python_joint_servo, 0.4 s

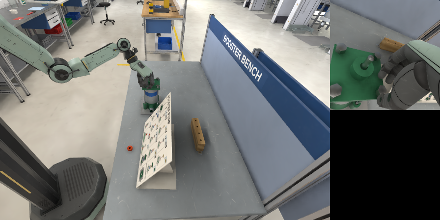R joints -1 26 81 -32 -87 57, 706 -84 215, 0 0 -100, 51 -86 0, 30, tips 11 30 149, 31 78 150, 8 79 149, -13 48 80. Torso joints 841. Base. Camera 318 -859 808, 42 60 -68, 84 -54 4
arm.servo_j([-0.021, 0.446, 1.409, -0.552, -1.513, 0.990])
arm.gripper.move(0.030)
arm.move_thumb(0.011, 0.030, 0.149)
arm.move_index(0.031, 0.078, 0.150)
arm.move_middle(0.008, 0.079, 0.149)
arm.move_ring(-0.013, 0.048, 0.080)
torso.move(0.841)
base.move(0.000, 0.000, 0.000)

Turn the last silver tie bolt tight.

arm.servo_j([0.016, 0.485, 1.351, -0.540, -1.474, 0.973])
arm.gripper.move(0.027)
arm.move_thumb(0.022, 0.033, 0.148)
arm.move_index(0.031, 0.079, 0.150)
arm.move_middle(0.008, 0.078, 0.149)
base.move(0.000, 0.000, 0.001)
